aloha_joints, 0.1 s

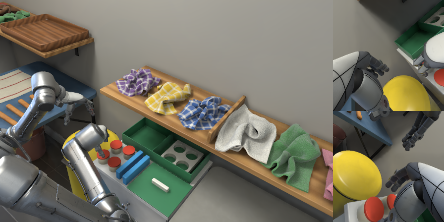R joints 26 38 -62 129 12 -65 27, 490 -39 828, 22 1 -97, 59 80 14, 71, tips 12 8 134, 26 95 136, 6 94 136, -11 43 71. L joints 15 0 -35 133 -16 -115 31, 478 90 915, 0 0 -100, -100 0 0, 104, tips 9 10 133, 25 -112 135, 6 -113 135, -11 -113 131. Torso joints 728. Base. Camera 57 -743 1637, 62 51 -60, 68 -73 7
[0.269, 0.007, -0.612, 2.321, -0.274, -2.002, 0.534, 1.00, 0.009, 0.010, 0.133, 0.025, -0.112, 0.135, 0.006, -0.113, 0.135, -0.011, -0.113, 0.131, 0.460, 0.660, -1.075, 2.253, 0.218, -1.135, 0.470, 0.68, 0.012, 0.008, 0.134, 0.026, 0.095, 0.136, 0.006, 0.094, 0.136, -0.011, 0.043, 0.071, 0.728, 0.000, 0.000, 0.000]

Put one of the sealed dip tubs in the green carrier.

[0.276, 0.004, -0.612, 2.323, -0.273, -2.013, 0.534, 1.00, 0.009, 0.010, 0.133, 0.025, -0.112, 0.135, 0.006, -0.113, 0.135, -0.011, -0.113, 0.131, 0.476, 0.665, -1.062, 2.282, 0.241, -1.166, 0.473, 0.68, 0.011, 0.007, 0.134, 0.026, 0.095, 0.136, 0.006, 0.094, 0.135, -0.010, 0.043, 0.072, 0.716, 0.000, 0.000, 0.000]
